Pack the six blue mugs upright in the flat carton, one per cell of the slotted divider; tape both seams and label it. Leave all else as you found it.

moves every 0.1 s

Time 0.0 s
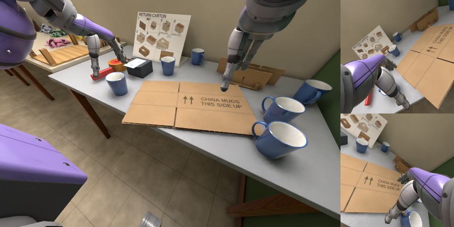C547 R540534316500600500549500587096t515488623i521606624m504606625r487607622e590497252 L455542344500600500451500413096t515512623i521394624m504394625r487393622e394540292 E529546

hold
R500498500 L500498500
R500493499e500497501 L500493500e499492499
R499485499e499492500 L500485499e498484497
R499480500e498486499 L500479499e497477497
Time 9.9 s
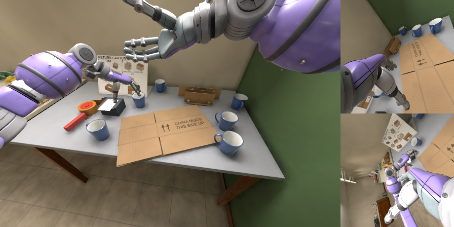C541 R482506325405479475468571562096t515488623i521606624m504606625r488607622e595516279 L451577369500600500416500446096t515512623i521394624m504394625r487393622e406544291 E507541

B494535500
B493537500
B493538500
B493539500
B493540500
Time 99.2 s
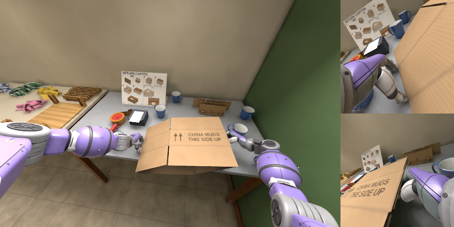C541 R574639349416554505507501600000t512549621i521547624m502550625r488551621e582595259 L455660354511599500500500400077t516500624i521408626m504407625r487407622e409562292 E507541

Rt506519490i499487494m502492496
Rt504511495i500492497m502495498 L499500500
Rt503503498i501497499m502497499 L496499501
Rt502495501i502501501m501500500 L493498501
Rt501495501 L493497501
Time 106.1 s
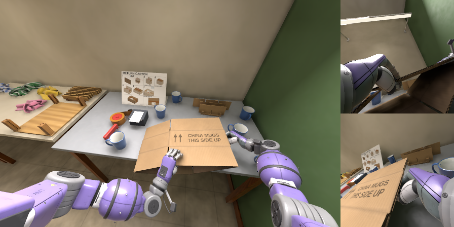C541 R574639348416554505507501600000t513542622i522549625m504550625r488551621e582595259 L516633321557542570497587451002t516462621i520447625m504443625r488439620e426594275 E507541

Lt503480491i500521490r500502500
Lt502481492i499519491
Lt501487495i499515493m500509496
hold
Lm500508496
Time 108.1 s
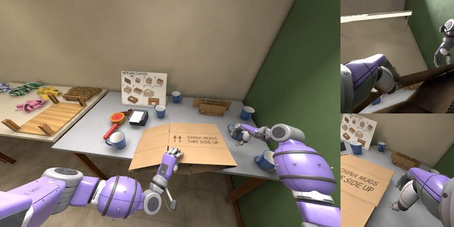C541 R592627342470595503507499600045t515517624i521579625m504576625r488577621e593596244 L517630322557544569497585448000t513465623i520452624m504448624r488446620e424592277 E507541

R501459478504500497500 L504489505490501501500t507471486i498518490m501509495
R501461478504499498500 L503490506491501501500t507469485i498518490
R502461478504499498500 L503490506491500500500
R499461481503500499500 L504486508490500500500
R492459485503501501500 L506476513489501501500
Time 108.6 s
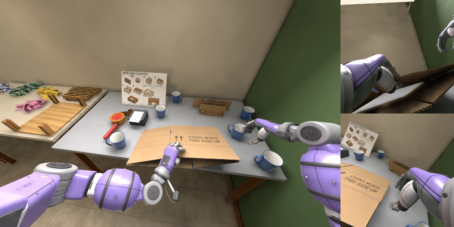C541 R592604330476596512507490599044t515517624i521576626m504576625r488577621e599594235 L519624325557557559496574433000t514465623i521452624m504449624r488447620e420588279 E507541

R488459488502502503500 L507469516488501501500e494480518
R486459490502502504500 L506467517487501501500e496477521
R486459491503502504500 L507466518487501501500e497476521
R486459490503502504500 L507467517487502501500e499476521
R486461490502501504500 L507467518487501501500e501473522
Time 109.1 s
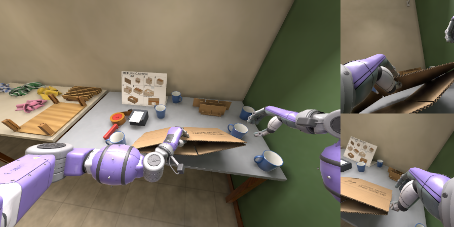C541 R585582325471594518512485598044t515517624i521576626m504576625r488577621e602591237 L523607334557570543493557418000t514464623i521452625m504449624r488447620e419577290 E507541

R488465492502501503500 L507469519486501502500e504471523
R492475495502501502500 L508474522485501502500e506469523
R496489497 L509480526482502502500e509468524
L511482528481502502500t507470486i498520489r500501500e512466523
L511483529481501502500e516465521
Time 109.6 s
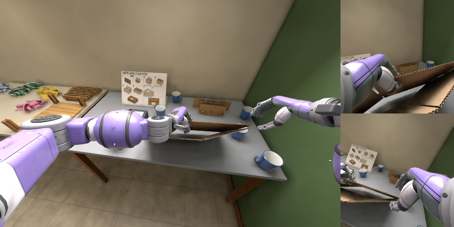C541 R581571322469593521514483598044t515517624i521576626m504576625r488577621e604588241 L528595345555581520489530405000t514464623i521452625m504449624r488447620e423561302 E507541

L511482530481501503500
L511483529480502503500
L510486530482502502500r500502499
L508493532486501501500
L506501533489500501500
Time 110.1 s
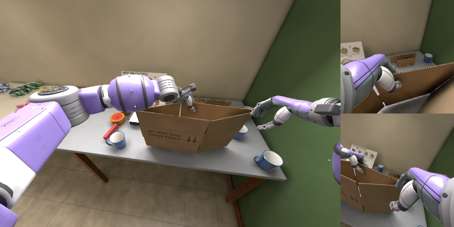C541 R581571322468593521514483598044t515517624i521576626m504576625r488577621e603588242 L533588361552585491486498401000t515463623i521451625m504449624r488447620e435546310 E507541

L505505534491499501500
L504507533494499501500
L504508532
L504508531500500500500
L503508530
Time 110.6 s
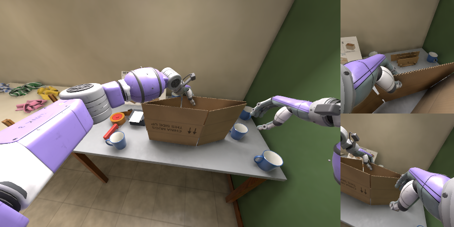C541 R581571322469593521514483598044t515517624i521576626m504576625r488577621e603588242 L536592378551584483486489402000t515463623i521451625m504449624r488447620e450546313 E507541

L502507523
L501504511
R500500500 Lt508471487m501508496r501503499
hold
hold
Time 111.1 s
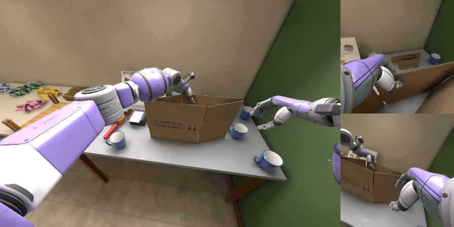C541 R581571322468593521514483598044t515517624i521576626m504576625r488577621e603588242 L536594384551584484486489402000t515463623i521451625m504449624r488448620e457547313 E507541

R489498518499500503500e494499520
R478496535498501506500e488496537 Le499497501
R473495543498501506500
R472494544498501506500
R473495543498501506500
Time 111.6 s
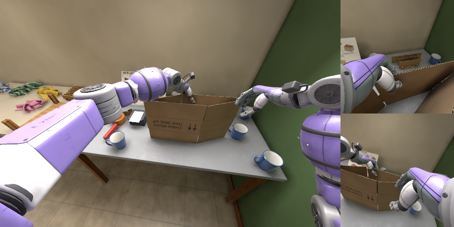C541 R572569336462591518515487598044t515517624i521576626m504576625r488577621e598585258 L536593384551584484487489401000t515463623i521451625m505449624r488448620e456547313 E507541

R472496540499501506500
R467505533500501504500
R463514526500501502500
R460520521
R460522518
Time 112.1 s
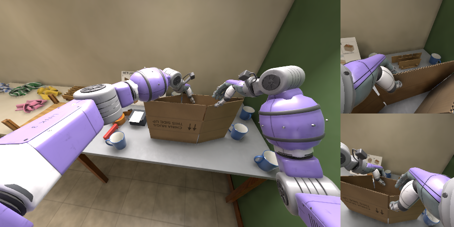C541 R552573355455588516517491598044t515517624i521576626m504576625r488577621e586584271 L536594384551584484486489402000t515463623i521451625m505449624r488448620e456547313 E507541

R468524512
R478525507
R485525503
R486526502
R487526502
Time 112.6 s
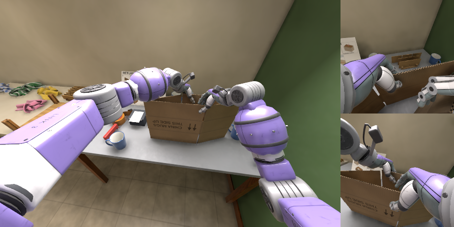C541 R540586360455588517518491598044t515517624i521576626m504576625r488577621e578590269 L536593384551584484486489402000t515463623i521451625m505449624r488448620e456547313 E507541

R487525502
R492514501
Lr500503498
R500500500
hold
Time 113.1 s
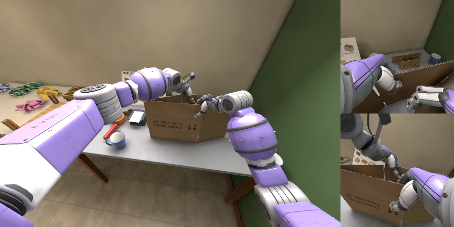C541 R537593360455588517518490598044t515517624i521576626m504576625r488577621e575593267 L536593384551584484486489402000t515463623i521451625m505449624r488449619e456547313 E507541

Rt500502500i500497500m500497500r500497500
Rt500504500i500494500m500495500r500495500 L500500500
Rt500504500m500495500r500495500
Rt500504500i500494500m500495500r500495500
Rt500504500i500494500m500495500r500495500
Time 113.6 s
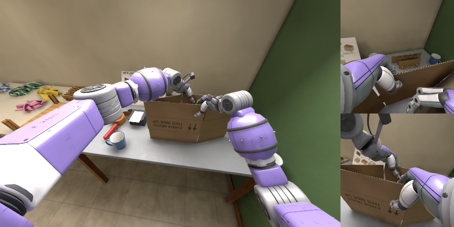C541 R537593360455588517518490598034t515521624i521570626m504570625r488572621e575593267 L536594384551584484486489401000t515463623i521451625m505450624r488449619e456547313 E507541

Ri500494500m500495500r500495500
Rt500504500i500494500m500495500r500495500
Rt500504500i500494500m500495500r500495500
Rt500504500i500494500m500495500r500495500
Rt500504500i500494500m500495500r500495500
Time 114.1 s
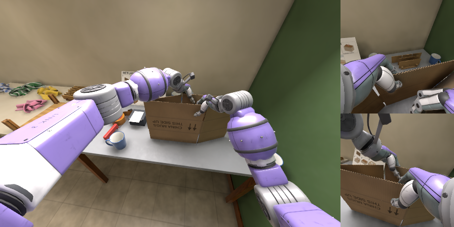C541 R537593360455588517518490598020t515527624i521560626m504562625r488564622e575593267 L536594384551584484486489402000t515463623i521451625m505450624r488449619e456547313 E507541

Rt500504500i500494500m500495500r500495500
Rt499504500i500493500m500495500r500495500
Rt499504500i500499499m500494500r500495500
Rt500504500m500494500r500495500
Rt500505500m500494500r500495500
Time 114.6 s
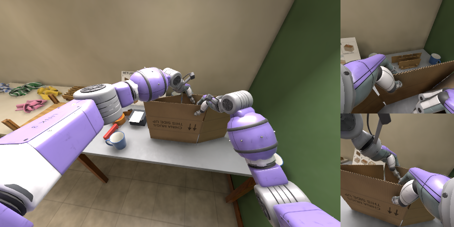C541 R537593360455588517518490598008t515533624i521556625m504555626r488556622e575593267 L536593384551584484486489402000t515463623i521451625m505450624r488449619e456547313 E507541

Rt500505500m500500499r500495500
Rt500505500
Rt500505500r500499500
Rt500505498i500498499m500497499r500498499
Rt502518492i499490496m501493497r501496498
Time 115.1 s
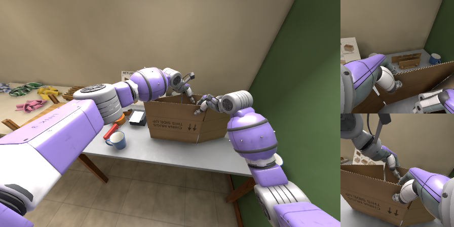C541 R537593360455588517518490598002t515538625i521556625m504555625r487554622e575593267 L536593384551584484486489402000t515463623i521451625m505449624r488448619e456547313 E507541

Rt504529485i499484493m501490495r501494497
Rt505532483i499484493m501489495r501493497 Lt508472487m500507497
Rr501494497
Rt504531484
hold
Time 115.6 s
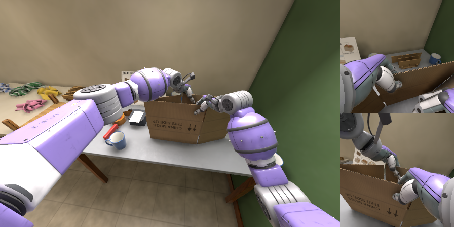C541 R537593360455588517517490598000t516540623i523553624m505553625r487552622e575593267 L536594384551584484486489402000t515463623i521451625m504449625r488448619e456547313 E507541

hold
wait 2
R506501491493499497500 L496500505507499499500
R512501482487497494500 L492500511512499499500
R518501476488497494500 L486501517510500499500
R522501473491499496500 L482501522507500499500
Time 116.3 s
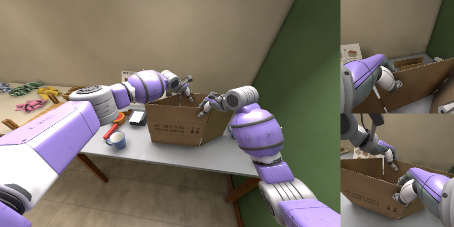C541 R541593353460592504514502599000t516540623i523552624m505553625r487554622e579590268 L534594389553585494487502401000t516463623i521451625m504450625r488450618e453548313 E507541

R528501473 L475501524
R532501475498500499500 L469501523t506473487i498522488m501505496
R537501480m500489493 L463500520
R539501487 L461500514t505472487r500499501
R542501494 L458500508e474500498
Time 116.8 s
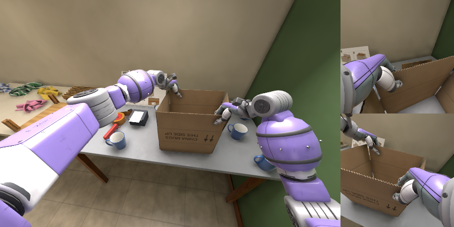C541 R558593342462592500513505599000t516540623i523552624m504553625r487554622e590591258 L517594400553585497487505401000t517463623i521450625m505450624r488450618e450550312 E507541

R542501500 L459500501e466500496
R541501507 L459500493e459501492
R539501514 L462500487e457501489
R535501518 L466500482e457500487
R526502517 L475501482e465500487
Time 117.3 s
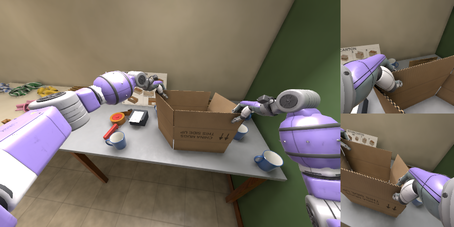C541 R578593346461592500513506599000t516540623i523552624m503553625r488554622e598586258 L497594396553585497487505401000t517463623i521450625m505450624r488450619e430550308 E507541

R504501503 L497500497
R481501487 L520500515
R467501482 L536500518500501500500t504473487i498523487
R462501486 L542500514
R459501493 L543500508
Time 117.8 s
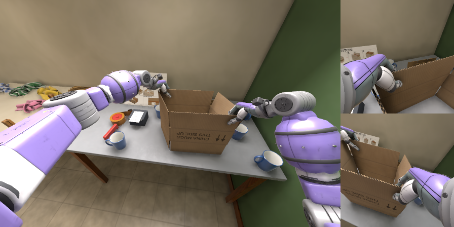C541 R569593342462593501514505599000t515540623i523552624m503553625r487554622e595589256 L505594400553585497487505401000t516462623i521450625m505450624r488449619e441550311 E507541

R460501498 L541500503
R475501500 L526500500
R490501501 L511500500
L503500500
hold
